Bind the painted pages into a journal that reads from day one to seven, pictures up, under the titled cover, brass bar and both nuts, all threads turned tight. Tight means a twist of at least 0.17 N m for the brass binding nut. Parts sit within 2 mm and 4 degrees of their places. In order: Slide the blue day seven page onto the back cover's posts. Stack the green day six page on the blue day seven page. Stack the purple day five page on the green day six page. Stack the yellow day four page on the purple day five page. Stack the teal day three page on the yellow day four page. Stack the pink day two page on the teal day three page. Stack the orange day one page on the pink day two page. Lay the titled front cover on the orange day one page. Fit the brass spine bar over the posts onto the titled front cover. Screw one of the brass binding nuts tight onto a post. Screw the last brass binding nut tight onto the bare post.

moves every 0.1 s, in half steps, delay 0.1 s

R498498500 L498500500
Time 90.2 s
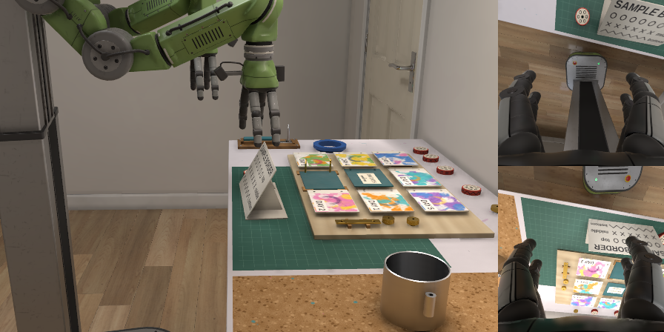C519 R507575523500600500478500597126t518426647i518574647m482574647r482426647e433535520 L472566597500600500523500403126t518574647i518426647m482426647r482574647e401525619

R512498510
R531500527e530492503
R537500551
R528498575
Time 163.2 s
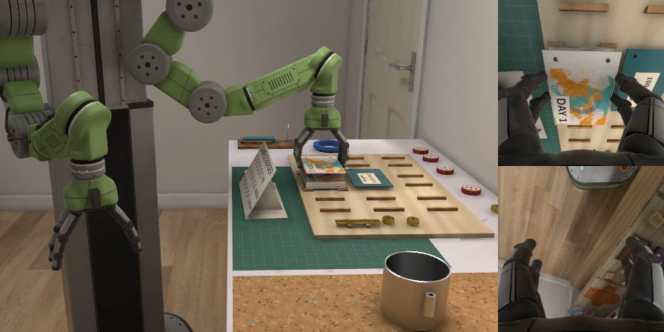C519 R431621476500600500588500548126t518426647i518574647m482574647r482426647e385580533 L549613591500600500600500504095t518556647i518445646m482445646r482556647e475572588

L497516501
L497518501500500500500
L497516501
L498510499
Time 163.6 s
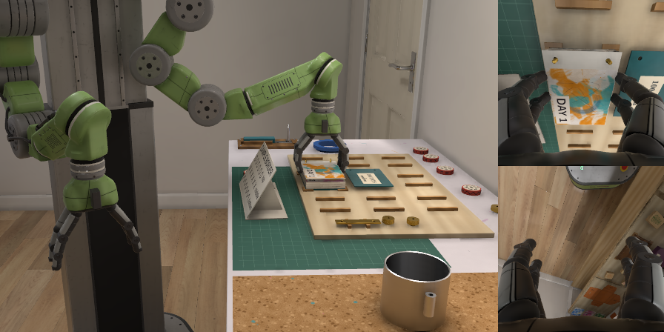C519 R431621476500600500588500548126t518426647i518574647m482574647r482426647e385580533 L549616591500600500600500504095t518556647i518445646m482445647r482556647e475574588

hold
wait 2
L499500502500500500500
hold
hold
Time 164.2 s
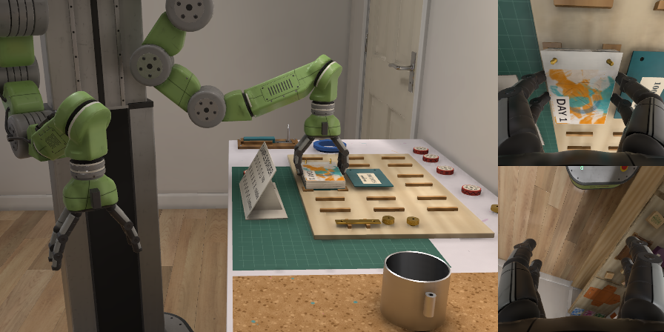C519 R431621476500600500588500548126t518426647i518574647m482574647r482426647e385580533 L549617591501600500600499504095t518556647i518445646m482445646r482556647e475575588

L498500499
L499498502
L499500502
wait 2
Lt500495500i500509501m500509501r500489501
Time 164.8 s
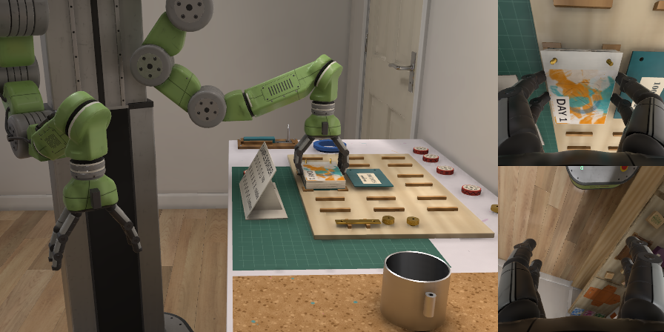C519 R431621476500600500588500548126t518426647i518574647m482574647r482426647e385580533 L549617591501600500600499504095t518556647i518445646m482445646r482556647e475575588

Lt500499500i500503500m500503500r500497500
Lt500501500i500499500m500499500r500501500
Lt500501500i500499500m500499500r500501500
Lt500502500i500498500m500498500r500502500
Lt500502500i500498500m500498500r500502500
Lt500504500i500495500m500495500r500504500
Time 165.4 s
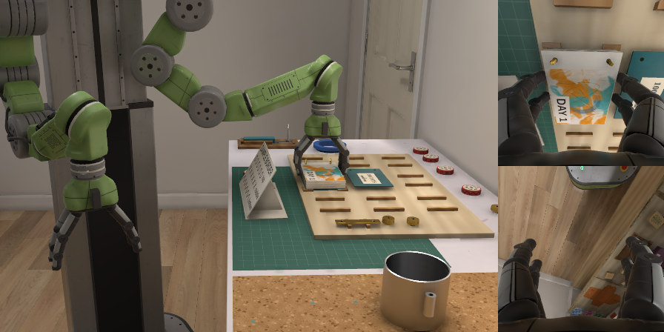C519 R431621476500600500588500548126t518426647i518574647m482574647r482426647e385580533 L549617591500600500600500504099t518558647i518443646m482443646r482558646e475575588

Li500496500m500496500
hold
hold
L497494501
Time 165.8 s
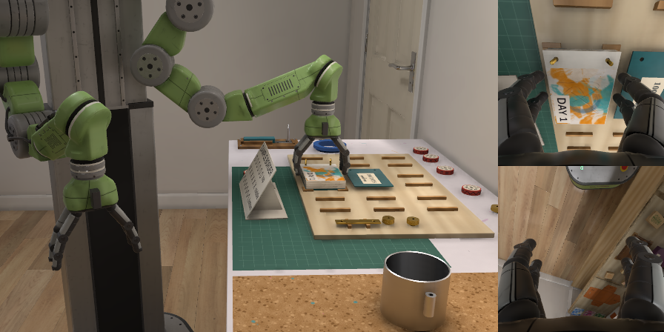C519 R431621476500600500588500548126t518426647i518574647m482574647r482426647e385580533 L549617591500600500600500504107t518562647i518439647m482438646r482562646e475575588

L497476501
L504460501
L534458500
L565468501
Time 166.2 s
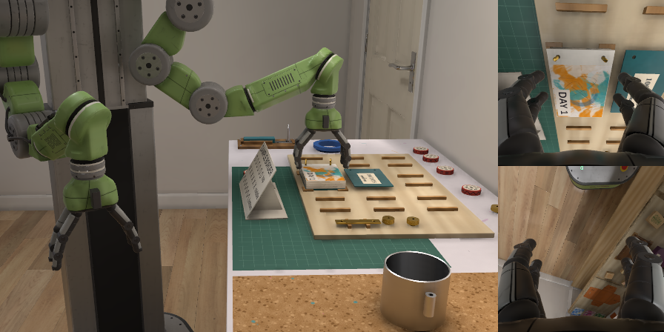C519 R431621476500600500588500548126t518426647i518574647m482574647r482426647e385580533 L552611591501600500600499504107t518562647i518439646m482438646r482562646e478571588

L587484502e585474503
L596500502e589478503
L592510501e587488504
Re500500500 L579514502e573500502
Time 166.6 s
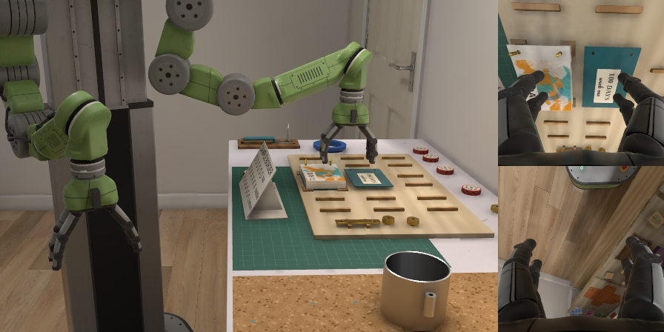C519 R431621476500600500588500548126t518426647i518574647m482574647r482426647e385580534 L569610591499600500600501504107t518562647i518438646m482438646r482562646e493567589

L554520502
L529524503
L510516501
hold
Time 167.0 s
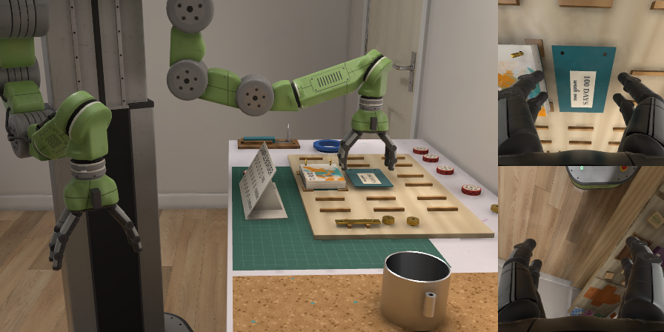C519 R431621476500600500588500548126t518426647i518574647m482574647r482426647e385580534 L580615591499600500600501504107t518562647i518438646m482438646r482562646e504567589

hold
hold
L499516504
L500532506
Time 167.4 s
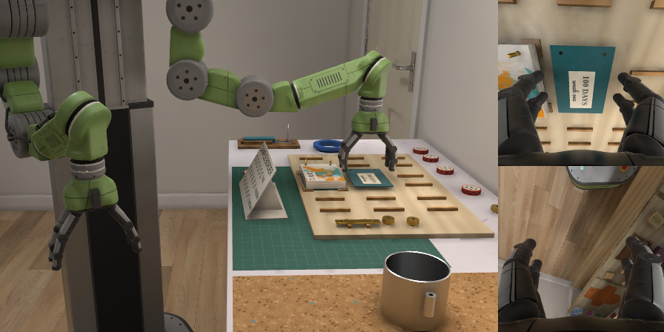C519 R431621476500600500588500548126t518426647i518574647m482574647r482426647e385579534 L580616591500600500600500504107t518562647i518438646m482438646r482562646e504569589

L498532506500500500500
L497524501
L497514501
hold
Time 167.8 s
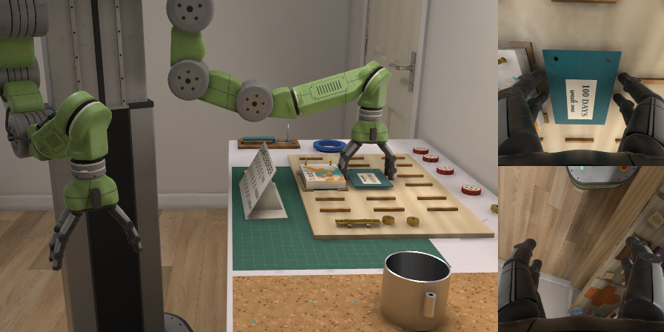C519 R431621476500600500588500548126t518426647i518574647m482574647r482426647e385579534 L580622592500600500600500504108t518562647i518438646m482438646r482562646e504571589

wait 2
Lt500496499i500503500m500504500r500497500
Lt500494499i500506500m500506500r500494500
Lt500495500
Li500506500m500506500r500494500
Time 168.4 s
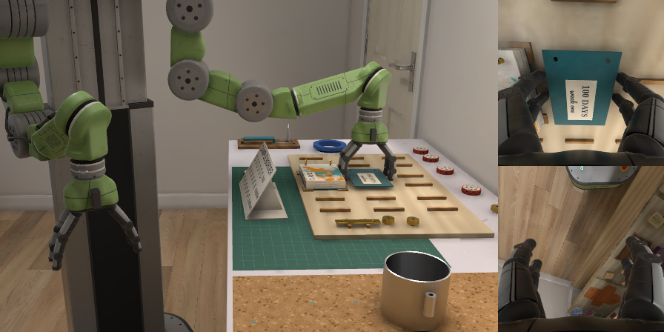C519 R431621476500600500588500548126t518426647i518574647m482574647r482426647e385580534 L580622592500600500600500504099t518557646i518441646m482441646r482558646e504571589

Li500505501
Lt500502500i500503501m500503501r500497501
Lt500498500i500509501m500508501r500492501
Lt500493501i500515501m500514501r500486501
L497498501i500515501m500515501r500485501
L497484501
L496466501
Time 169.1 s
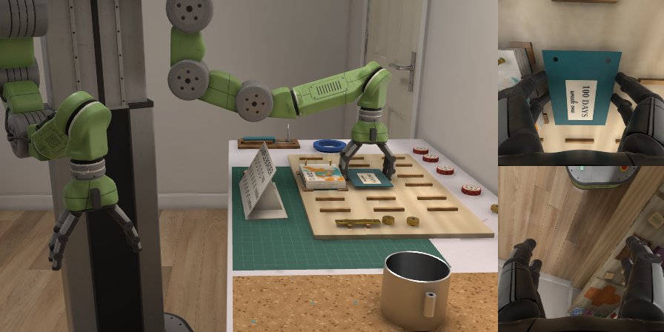C519 R431621476500600500588500548126t518426647i518574647m482574647r482426647e385580534 L580621592500600500600500504096t518556647i518445646m482445646r482556646e504571589

L489446501i500512501
L475436499m500512501
L448452499
L421476497
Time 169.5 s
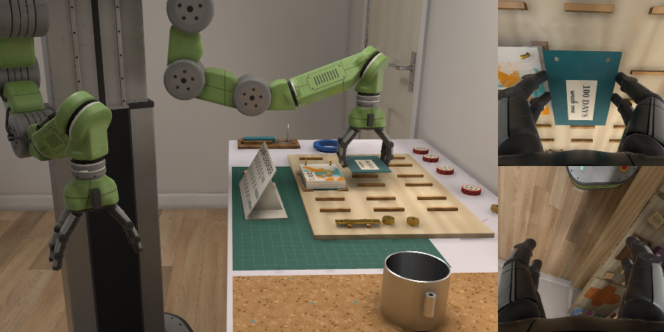C519 R431621476500600500588500548126t518426647i518574647m482574647r482426647e385579534 L575610592501600500600499504096t518557647i518445647m482445646r482556646e499567589

L407492496
L405498496
L417502497
L434504498
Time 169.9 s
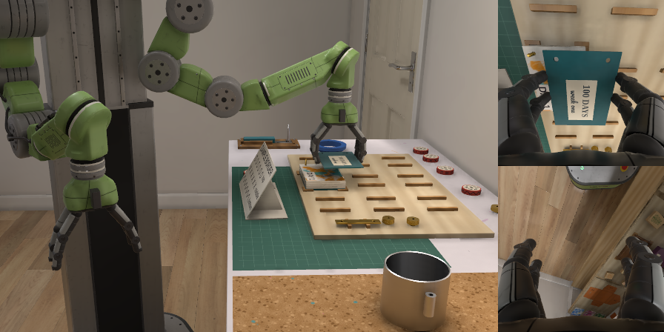C519 R431621476500600500588500548126t518426647i518574647m482574647r482426647e385579534 L558609591501600500600499504096t518557647i518445647m482445646r482556646e485569588

L454508500
L471510499
L485508500
hold
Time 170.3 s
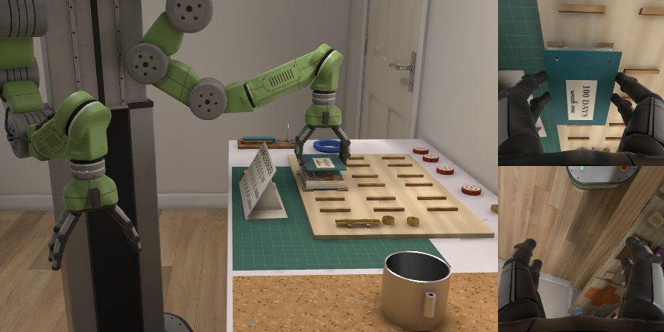C519 R431621476500600500588500548126t518426647i518574647m482574647r482426647e385579533 L549611591501600500600499504096t518557647i518445647m482445646r482556646e475570588

L499498502499500502500
hold
L497498501
hold
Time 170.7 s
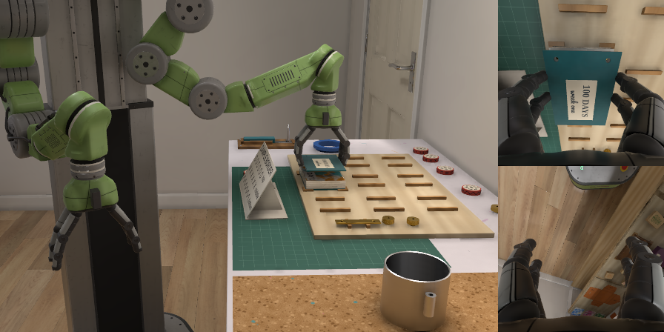C519 R431621476500600500588500548126t518426647i518574647m482574647r482426647e385580534 L549611591500600500600500504096t518557647i518445647m482445646r482556646e475570588

L497504501
L497508501
L497512501
L497512501
L497514501
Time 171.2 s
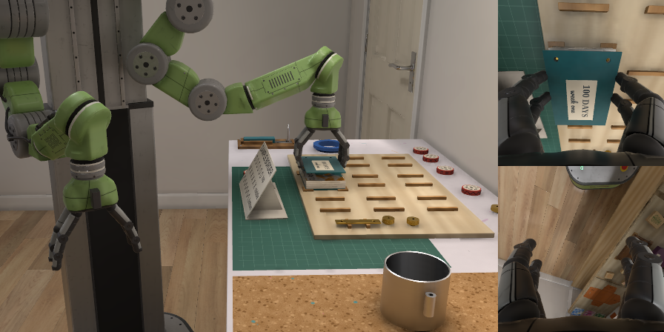C519 R431621476500600500588500548126t518426647i518574647m482574647r482426647e385580534 L549613591500600500600500504096t518557647i518445647m482445646r482556646e475571588

L498514499
L497514501
L497512501
L497508501
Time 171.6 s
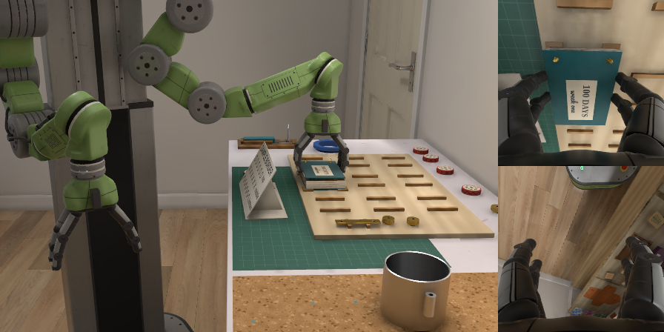C519 R431621476500600500588500548126t518426647i518574647m482574647r482426647e385579534 L549616591500600500600500504096t518557647i518445647m482445647r482556646e474573588

hold
hold
L499498502500500500500
L497494501
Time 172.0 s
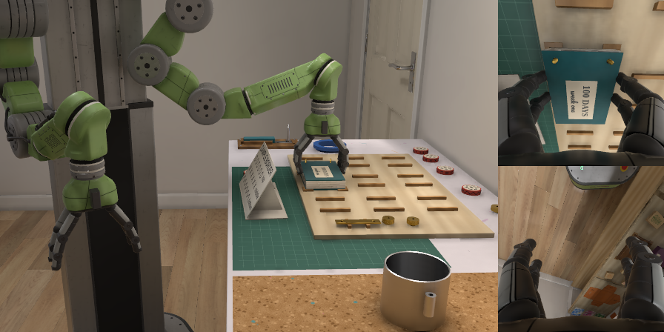C519 R431621476500600500588500548126t518426647i518574647m482574647r482426647e385580534 L549616591500600500600500504096t518556647i518445647m482445647r482556646e474573588

L498494499
hold
hold
hold
hold
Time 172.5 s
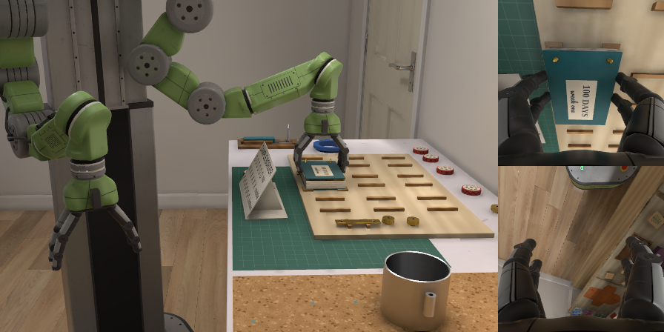C519 R431621476500600500588500548126t518426647i518574647m482574647r482426647e385580534 L549616591500600500600500504096t518557647i518445647m482445647r482556646e474573588

L499498502
hold
L497504501
L497508501
L499506502
hold
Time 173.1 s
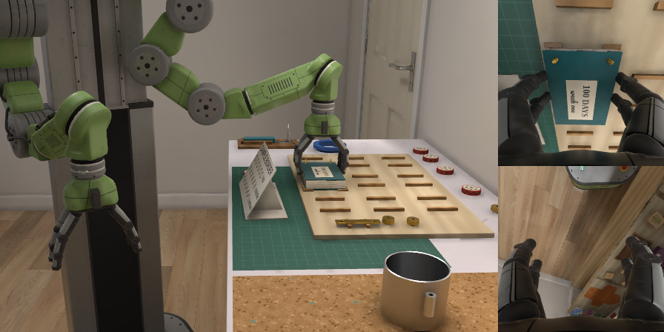C519 R431621476500600500588500548126t518426647i518574647m482574647r482426647e385579534 L549617591500600500600500504096t518556647i518445647m482445647r482556646e474573588

hold
Lt500495500i500509501m500509501r500488501
Lt500498500i500503500m500503500r500496500
Lt500501500i500499500m500499500r500501500
Lt500501500i500499500m500499500r500501500
L497500501t500502500i500498500m500498500r500502500
Lt500502500i500498500m500498500r500502500
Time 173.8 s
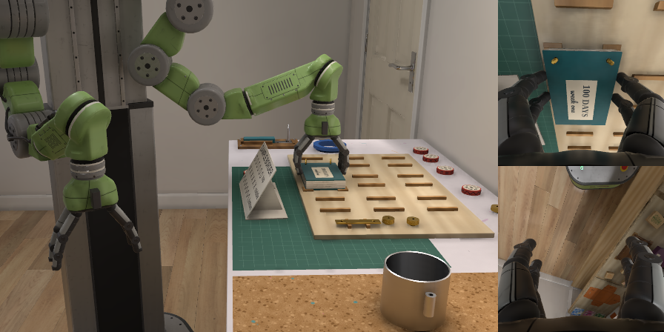C519 R431621476500600500588500548126t518426647i518574647m482574647r482426647e385580534 L549617591500600500600500504099t518558647i518443646m482443646r482558646e474573588

Lt500504500i500495500m500495500r500504500
Lt500503500i500496500
hold
hold
L498496499
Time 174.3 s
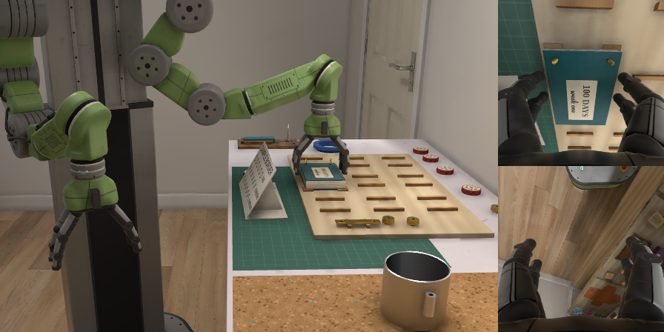C519 R431621476500600500588500548126t518426647i518574647m482574647r482426647e385580534 L549617591500600500600500504107t518562647i518439647m482439647r482562646e474573588

L498478499
L499460497
L501458484
L504466468
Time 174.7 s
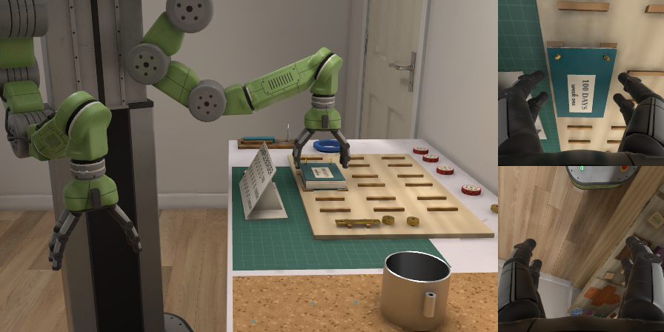C519 R431621476500600500588500548126t518426647i518574647m482574647r482426647e385579534 L549612590500600500600500504107t518562647i518439647m482438647r482562646e475571588

L501480475
L500494492
hold
hold
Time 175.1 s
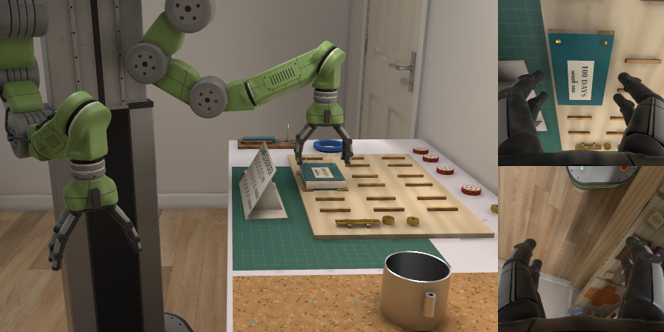C519 R431621476500600500588500548126t518426647i518574647m482574647r482426647e385580534 L550609586500600500600500504107t518562647i518439647m482438647r482562646e476569587

L503498484500486500500t500495500i500503500m500503500r500496500
L510498468500472500500t500490500i500509500m500509500r500490500
L515500452500466500500t500488500i500512500m500512500r500487500
L518500443498464499500i500512500m500512500r500487501e522498490
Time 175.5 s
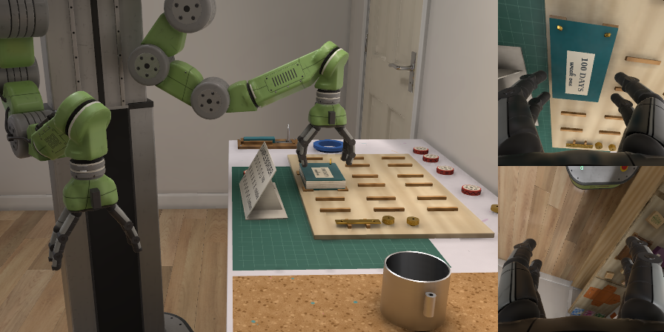C519 R431621476500600500588500548126t518426647i518574647m482574647r482426647e385580534 L551608581500600500599500517094t518555647i518444647m482444647r482555646e478569587

L519500439498464499500t500495500i500512500m500512500r500487501e524494489
L519498439498466499500t500497500i500512500m500512500r500487500e526494485
L518500441500466500500t500495500i500512500m500512500r500488500e526494485
L517498440501466498500t500493500i500512500m500512500r500488500e526494483
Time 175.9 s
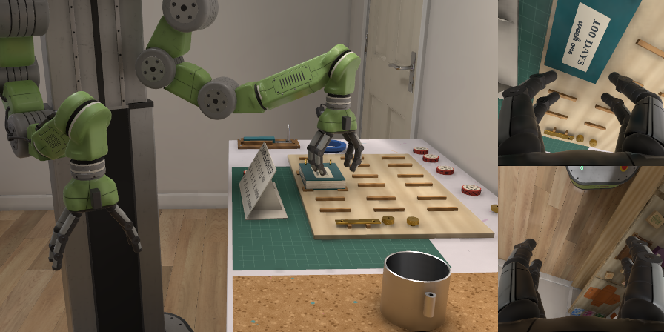C519 R431621476500600500588500548126t518426647i518574647m482574647r482426647e385579534 L556609566499600501589500545070t518547647i518461647m482461647r482538647e485568583

L515498438499466497500t500491500i500512500m500512500r500488500
L515498438498466499500t500490500i500512500m500512500r500488500
L513498439498464499500t500488500i500512500m500512500r500487500e526498479
L511500438498464499500t500488500i500511500m500512500r500493500
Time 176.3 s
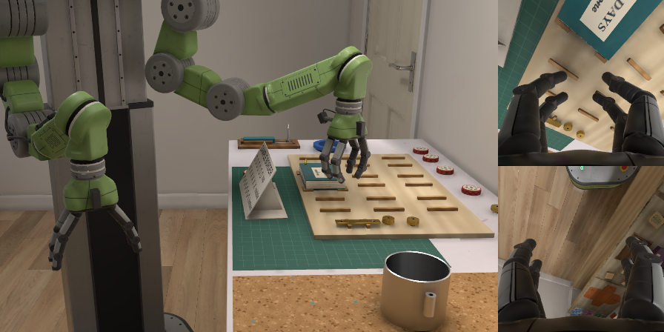C519 R431621476500600500588500548126t518426647i518574647m482574647r482426647e385579534 L560609553499600501574500567043t518534647i518475647m482475647r482524647e491568578

L511498438499466497500t500488500i500505500m500505500r500494500
L509498438499466497500t500487500i500504500m500504500r500496500
L505498437498466499500t500497499i500506498m500505498r500493498
L501498435498466499500t500498500i500502500m500502500r500499500
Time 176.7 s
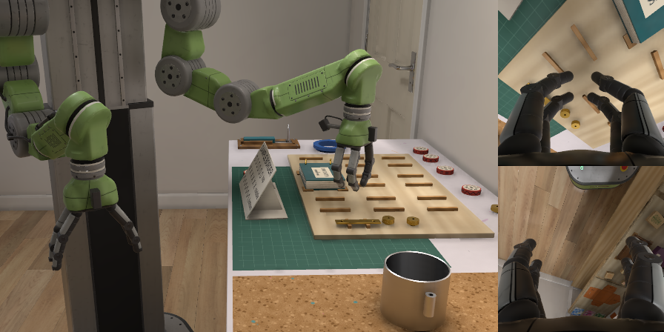C519 R431621476500600500588500548126t518426647i518574647m482574647r482426647e384579534 L562609539500600501555500584021t518520647i518483646m482483646r482517647e496569572

L497498436498466499500t500498500m500501500r500499500
L494500437498466499500t500493499i500504499m500504499r500495499
L490502438498464499500t500498500i500499500m500500501r500501500
L489504440499464497500t500499500
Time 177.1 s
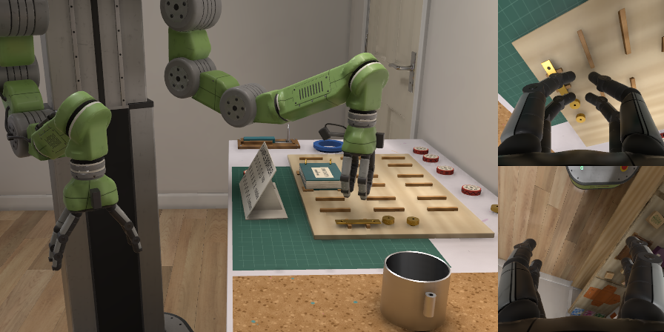C519 R431621476500600500588500548126t518426647i518574647m482574647r482426647e384579534 L561610525500600500531500595015t518516646i518485646m482485646r482514646e500570565

L491510447499466497500i500498501m500498501
L492516458498466499500
L494518473498466499500
L497514489498468499500
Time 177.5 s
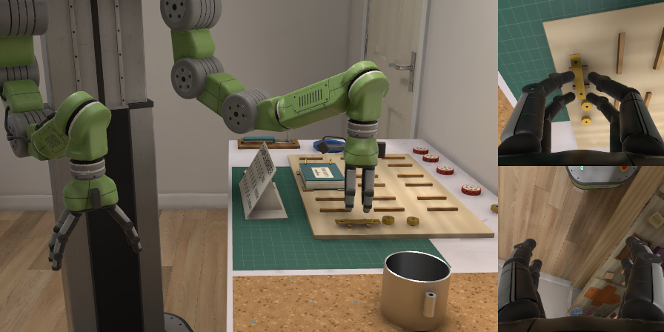C519 R431621476500600500588500548126t518426647i518574647m482574647r482426647e384579534 L560613516500600500509499600018t518517646i518483647m482483647r482517646e501572561

L499508497498480499500
hold
L497498501
L497498501500500500500
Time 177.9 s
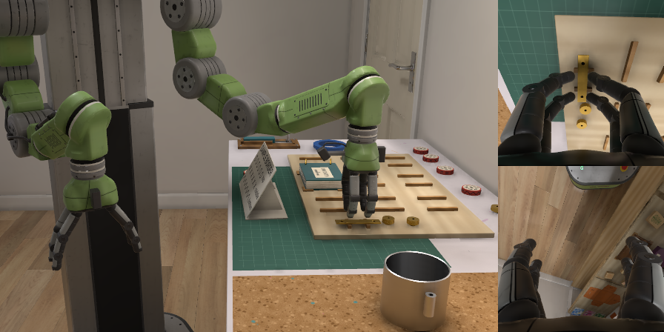C519 R431621476500600500588500548126t518426647i518574647m482574647r482426647e384579534 L560614515500600500496500600018t518517646i518483647m482483647r482517646e501574560

L497500501
L503510505
L506520508
L503520505
L499516502500500500500
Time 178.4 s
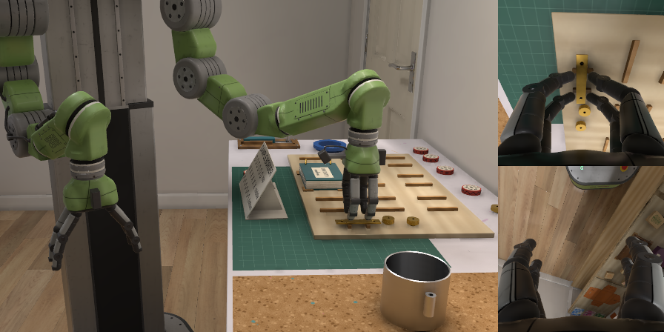C519 R431621476500600500588500548126t518426647i518574647m482574647r482426647e384579534 L560617516500600500496500600018t518517646i518483647m482483647r482517646e501575561

L497508501
L497502501
hold
hold
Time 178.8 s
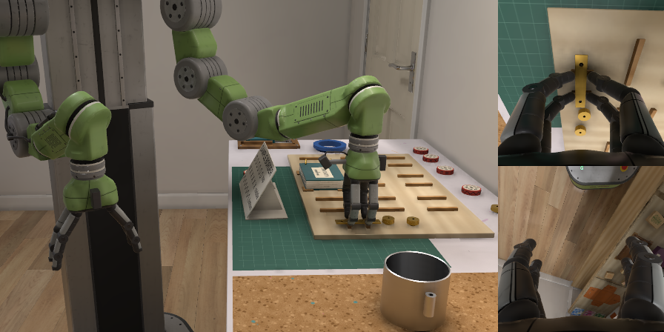C519 R431621476500600500588500548126t518426647i518574647m482574647r482426647e384579534 L561619516500600500496500600018t518517646i518483647m482483647r482517646e501576561

Lt500498500i500503500m500503500r500498500
Lt500495500i500505500m500505500r500495500
Li500505500m500505500
Lt500495500i500505500m500506500r500495500
Lt500495500i500505500m500506500r500495500
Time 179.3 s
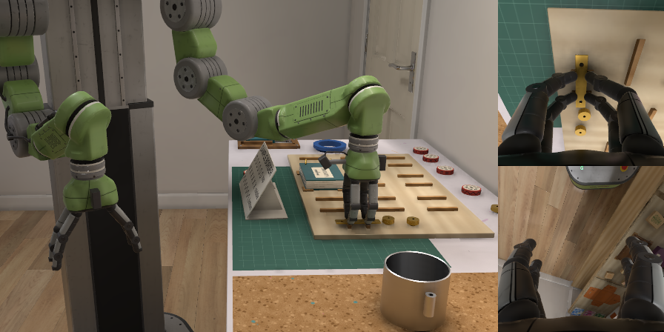C519 R431621476500600500588500548126t518426647i518574647m482574647r482426647e384579534 L561619516500600500496500600009t518512646i518487647m482487647r482513647e501576561

Lt500495500i500500499m500500499r500495500
Lt500495500m500499499r500495500
Lt500499500i500502499m500503499r500498499
Lt500497498i500509498m500510497r500494497
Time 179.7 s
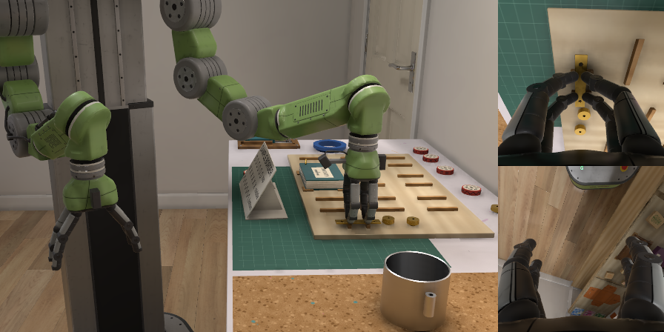C519 R431621476500600500588500548126t518426647i518574647m482574647r482426647e384579534 L561619516500600500496500600003t518507647i518488646m482488647r482509647e501576561

Lt500495497i500514496m500515495r500489495
L497500501i500513495
L497492503
L499478504
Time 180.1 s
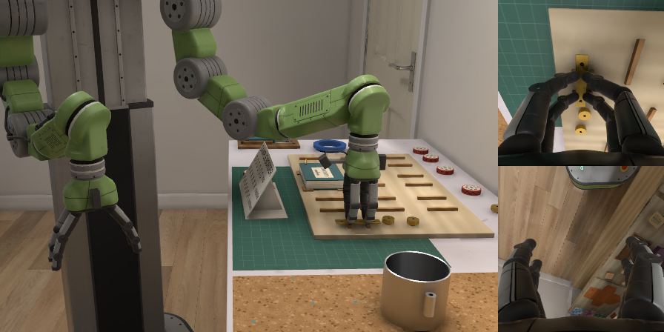C519 R431621476500600500588500548126t518426647i518574647m482574647r482426647e384579534 L560619516500600500496500600002t518508647i518490647m482490647r482511647e501576561

L499458504
L497446510
L498450535
L496464566
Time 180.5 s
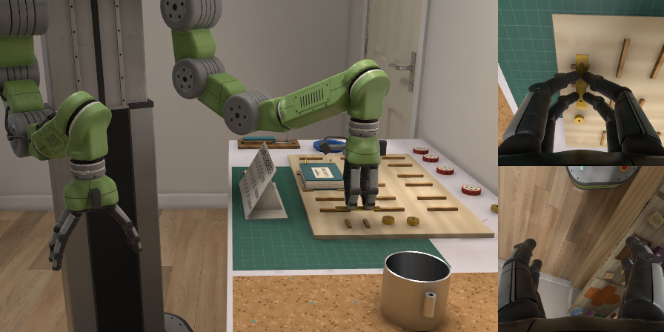C519 R431621476500600500588500548126t518426647i518574647m482574647r482426647e384579534 L561609519500600500496500600002t518508647i518490647m482490647r482511647e501571562

L495480589
L496492601
L495500605
L491500602
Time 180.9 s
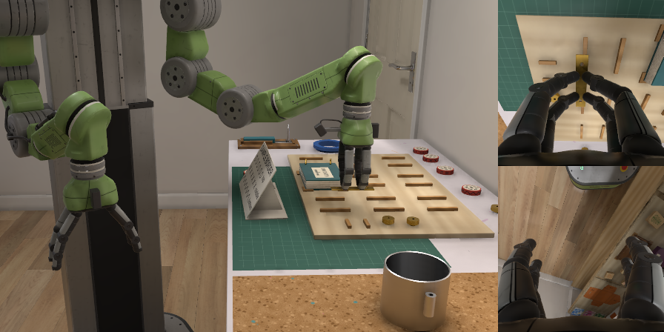C519 R431621476500600500588500548126t518426647i518574647m482574647r482426647e384579534 L560607539500600499496501600002t518508647i518490647m482490647r482511647e495571573

L487500603
L485500602
L482500603
L481500603
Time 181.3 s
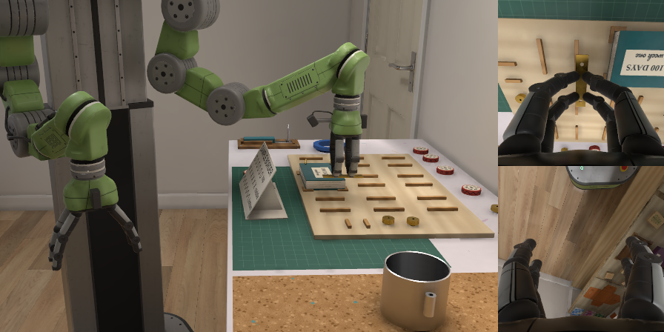C519 R431621476500600500588500548126t518426647i518574647m482574647r482426647e385579534 L557607561500600499496501600002t518508647i518490647m482490647r482511647e488571581

L477500602
L475500601
L474500597
L476502591
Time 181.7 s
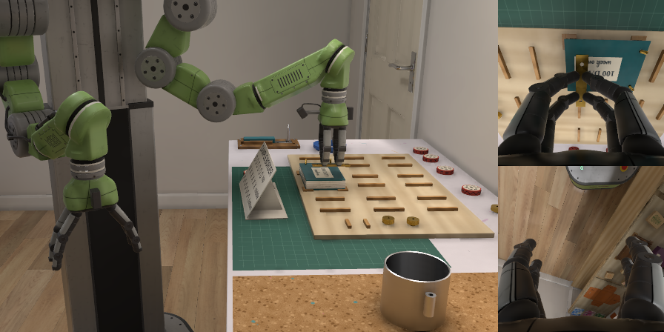C519 R431621476500600500588500548126t518426647i518574647m482574647r482426647e385579534 L553607580500600499496501600002t518508647i518490647m482490647r482511647e482571586

L479502579
L482504564
L486506544
L491508529
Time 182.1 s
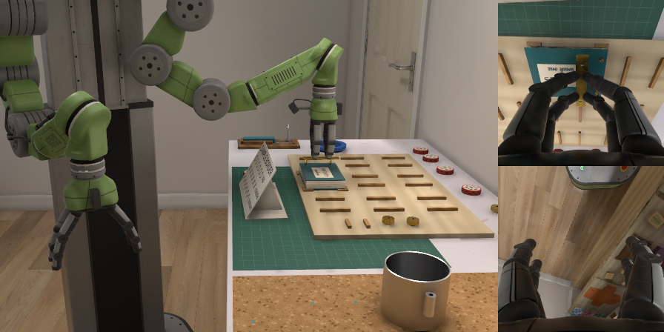C519 R431621476500600500588500548126t518426647i518574647m482574647r482426647e385579534 L549608596500600499496501600002t518508647i518490647m482490647r482511647e477571589

L495506515
hold
hold
hold
L498498514
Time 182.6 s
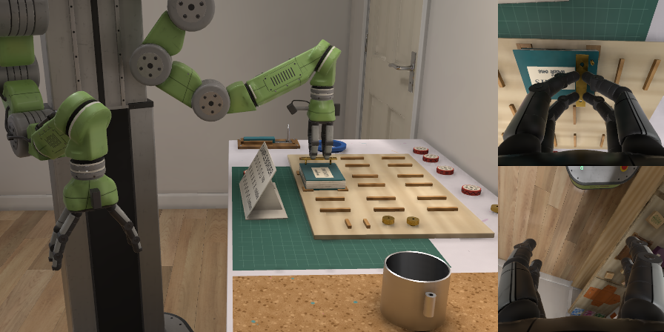C519 R431621476500600500588500548126t518426647i518574647m482574647r482426647e385579534 L549609597500600500496500600002t518508647i518490647m482490647r482511647e476571589

L499500525500498500500
L499500523
L498500514
L498502506
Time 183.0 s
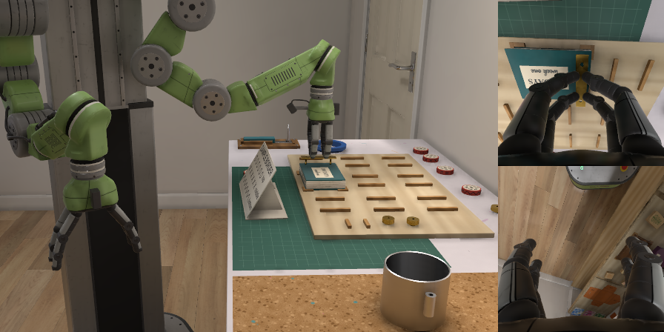C519 R431621476500600500588500548126t518426647i518574647m482574647r482426647e385579534 L549609601500600500495500600002t518508647i518490647m482490647r482511647e477571589

L497504501
L497508501
L497512501
L499514502
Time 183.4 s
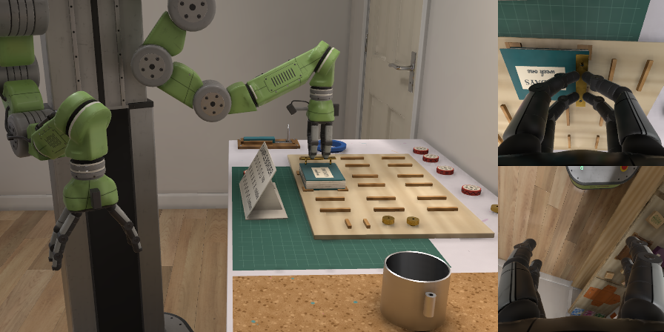C519 R431621476500600500588500548126t518426647i518574647m482574647r482426647e385579534 L549611602500600500496500600002t518508647i518490647m482490647r482511647e477572589

L498516499
L498514499
L497510501
hold
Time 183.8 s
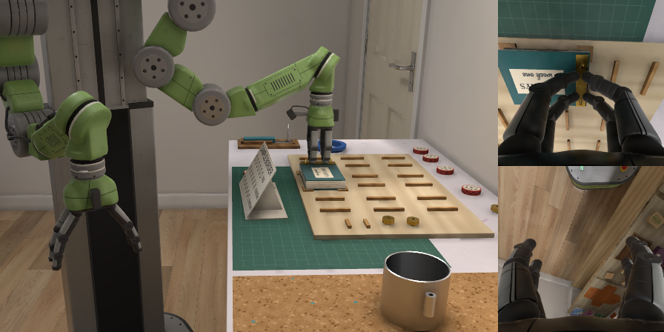C519 R431621476500600500588500548126t518426647i518574647m482574647r482426647e385579534 L549614602500600500495500600002t518508647i518490647m482490647r482511647e476574589

L497502501
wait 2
Lt500495497i500509495m500510495r500490495
Lt500503499i500500498m500501498r500499498
Lt500512500i500490500m500490499r500509499
